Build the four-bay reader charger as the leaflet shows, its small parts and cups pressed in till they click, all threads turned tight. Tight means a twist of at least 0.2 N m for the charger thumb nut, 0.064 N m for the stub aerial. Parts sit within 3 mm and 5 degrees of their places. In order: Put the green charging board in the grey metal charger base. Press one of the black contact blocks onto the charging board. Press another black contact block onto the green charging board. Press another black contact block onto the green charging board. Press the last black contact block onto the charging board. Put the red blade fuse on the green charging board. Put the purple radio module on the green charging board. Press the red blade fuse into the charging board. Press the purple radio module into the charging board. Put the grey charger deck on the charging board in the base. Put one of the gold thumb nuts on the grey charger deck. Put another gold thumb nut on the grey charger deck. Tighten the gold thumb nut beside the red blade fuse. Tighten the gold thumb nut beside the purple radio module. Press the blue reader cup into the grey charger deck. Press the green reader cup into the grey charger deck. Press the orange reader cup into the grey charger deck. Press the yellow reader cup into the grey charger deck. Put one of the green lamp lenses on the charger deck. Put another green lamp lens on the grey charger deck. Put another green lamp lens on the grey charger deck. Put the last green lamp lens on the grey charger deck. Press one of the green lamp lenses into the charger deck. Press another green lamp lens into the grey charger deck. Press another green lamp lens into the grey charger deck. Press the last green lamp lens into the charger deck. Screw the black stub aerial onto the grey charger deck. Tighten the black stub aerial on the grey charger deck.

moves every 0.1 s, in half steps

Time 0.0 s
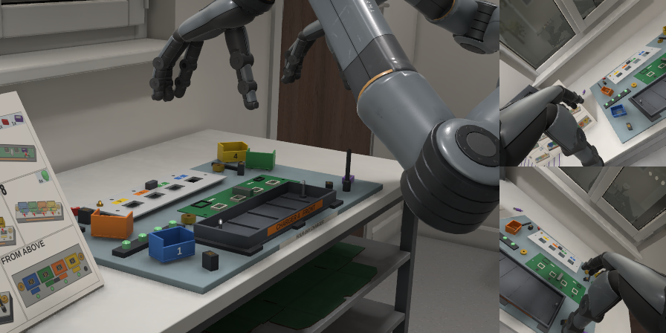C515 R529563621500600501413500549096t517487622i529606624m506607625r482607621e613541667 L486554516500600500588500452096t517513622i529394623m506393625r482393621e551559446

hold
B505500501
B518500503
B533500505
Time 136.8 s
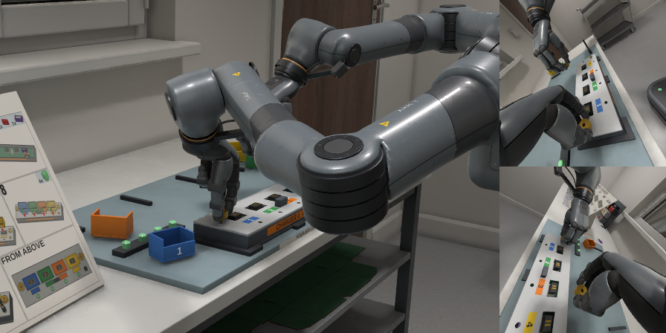C515 R507596613500600500417500444017t516530623i525564624m506565624r486543556e601543677 L488608564500600500477500403017t517470623i525437625m506437625r486457556e525567465

hold
hold
Rt502511497
hold
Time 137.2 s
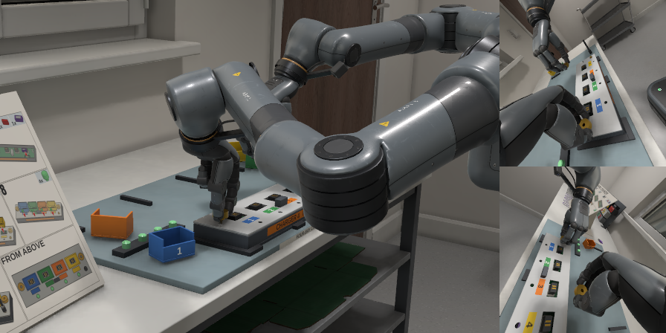C515 R507595613500600500417500444017t516530623i525564624m506565624r486543556e601543677 L488608564501600500477500403017t517470623i525437625m506437625r486457556e525567465

L500496500
L500492500
L502492501
L502494501
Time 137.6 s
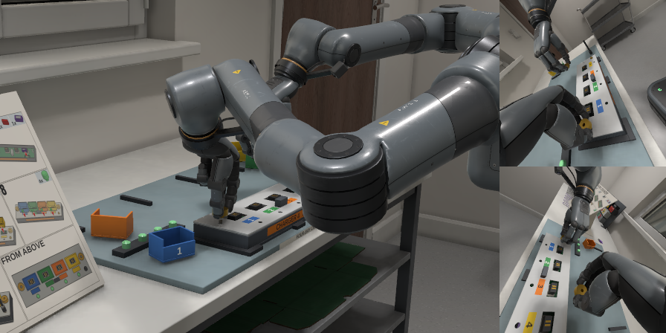C515 R507595613500600500417500444017t517530623i525564624m506564624r486543556e601543677 L489607564500600500477500403017t517470623i525437625m506437625r486457556e525567465

hold
hold
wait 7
L501500498502500501500
L500504496506500502500
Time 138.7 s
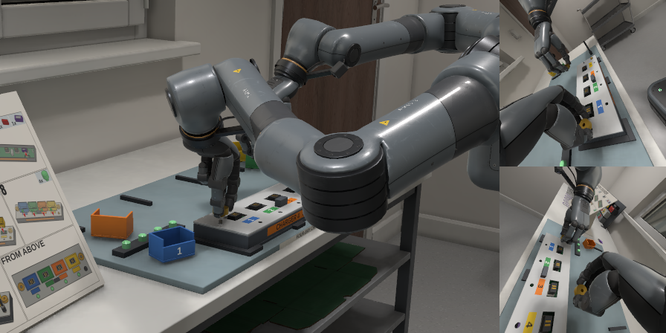C515 R507595613500600500417500444017t517530623i525564624m506564624r486543556e601543677 L489607564500600500477500403017t517470623i525437625m506437625r486457556e525567465

L500506496
L501508496
L501510498
L500512500
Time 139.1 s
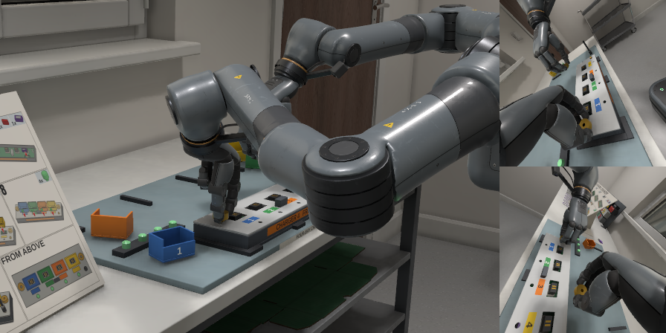C515 R507595613500600500417500444017t517530623i525564624m506564624r486543556e601543677 L489608563500600502477502403017t517470623i525437625m506437625r486457556e526568464

L499510502
L500500500
hold
hold
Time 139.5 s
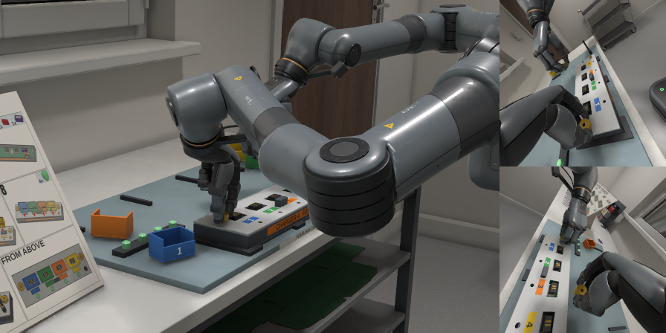C515 R507595613500600500417500444017t517530623i525564624m506564624r486543556e601543677 L489609563500600502477502403017t517471623i525437625m506438625r486457556e526568464

Lt500487497
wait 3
R500500500500496500500
R501500503500490500500
R505498504500474500500
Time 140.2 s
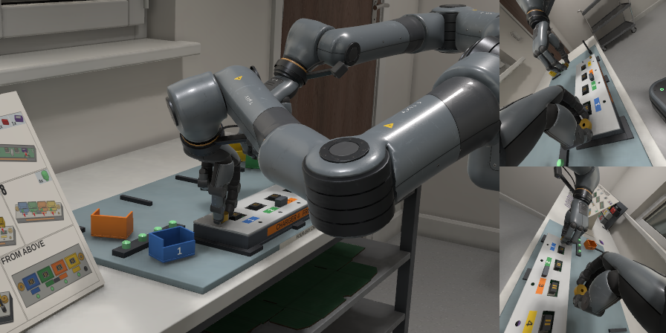C515 R507595613500600500419500441017t517530623i525564624m506564624r486543556e601543677 L489609563500600502477502403017t517471624i525437625m506438625r486457556e526568464

R510498508500458500500
R513500511500444500500t500510497i500495499m500496499
R514502514500432500500t501511497m500495499
R514500514500426500500
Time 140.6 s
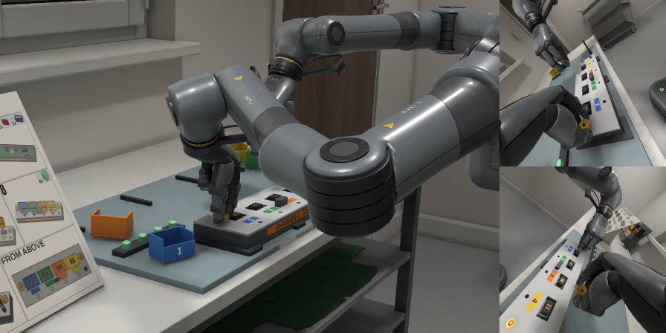C515 R510596616500600500449500414018t517531623i525564625m506565625r486543556e599544676 L489609563500600502477502403017t517471624i525437625m506438625r486457556e526568464

R515498512500426500500i500494498m500494498
R515498512500426500500
R514500514500424500500e457504477
R514500514500424500500
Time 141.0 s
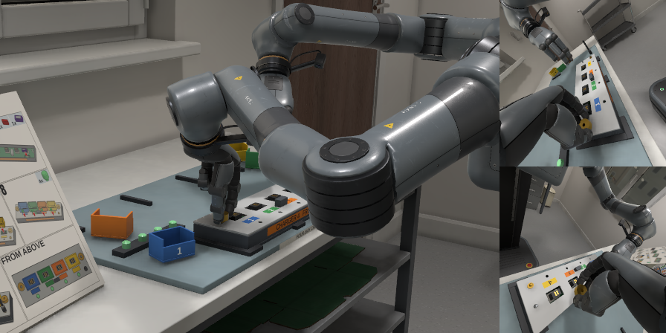C515 R513595618499600500503500400017t517530623i525564624m506565625r486543556e591547672 L489609563500600502477502403017t517471624i525437625m506438625r486457556e526568464

R514500514502426501500
R516500515503426499500
R516500515503426499500
R514500514502426501500e460492470
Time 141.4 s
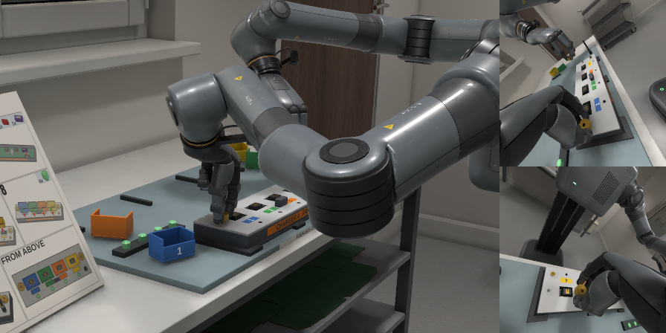C515 R517595621500600499556499417017t517530623i525564624m506565625r486543556e582549666 L489609563500600502477502403017t517471624i525437625m506438625r486457556e526568464

R514502514502426501500e467468475
R517502513504426500500e468442477
R517500513504426500500e471428474
R514500514502426501500e479428475
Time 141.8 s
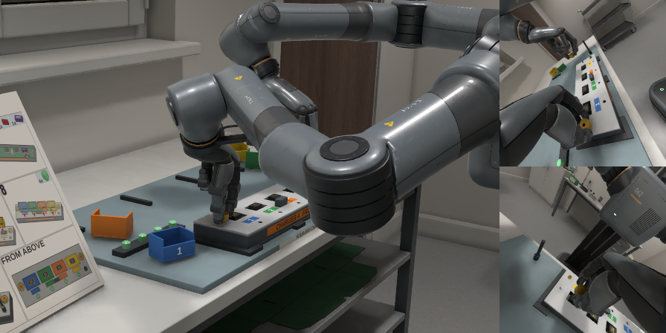C515 R520595624500600500592500460017t517530623i525564624m506565625r486543556e576538661 L489609563500600502477502403017t517471624i525437625m506438625r486457556e526568464

R514504514500426500500e483428472
R514516514500430500500e488438474
R515528512500434500500e494474487
R512536509500450500500e495502496
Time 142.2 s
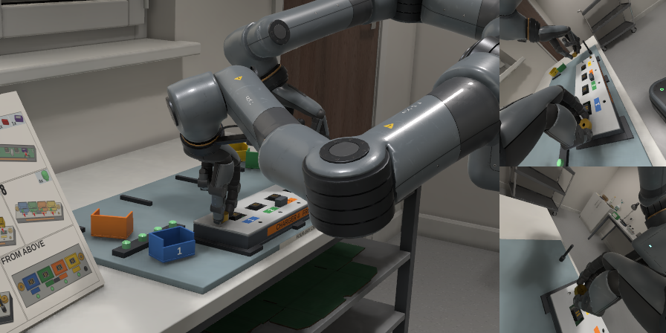C515 R523599627500600500599500513017t517530623i525564624m506565625r486543556e574526657 L489609563500600502477502403017t517471624i525437625m506438625r486457556e526568464

R506542507500466500500
R503532503500482500500t501509498i500495499m500495498
R502518501t501507498i500496499m500496498
R500506500502500501500
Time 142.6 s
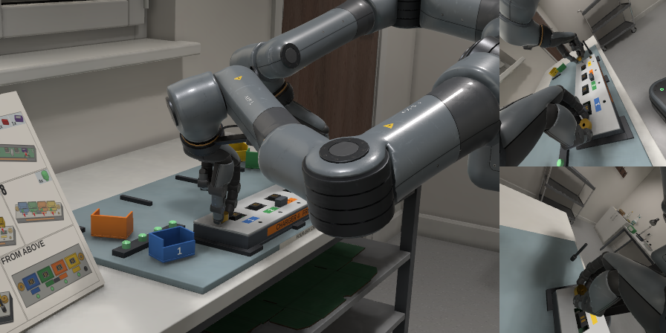C515 R524605627500600500596500529018t517530623i525564624m506565624r486543556e573529657 L489609563500600502477502403017t517471624i525437625m506438625r486457556e526568464

R500502500
hold
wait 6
R500500500
R503502499501500498500
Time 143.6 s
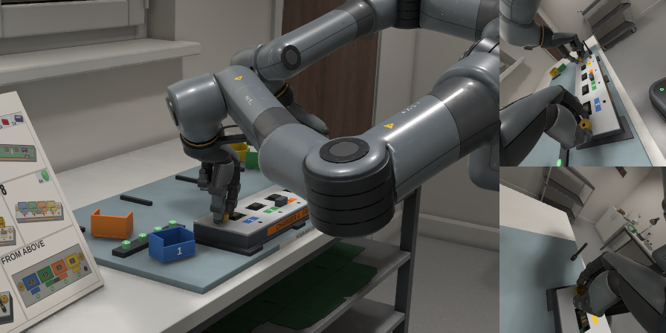C515 R524606627500600500596500529018t517530623i525564624m506564624r486543556e573529656 L489609563500600502477502403017t517471624i525437625m506438625r486457556e526568464

R505504498
R505506498503500499500
R503508499
R500510500
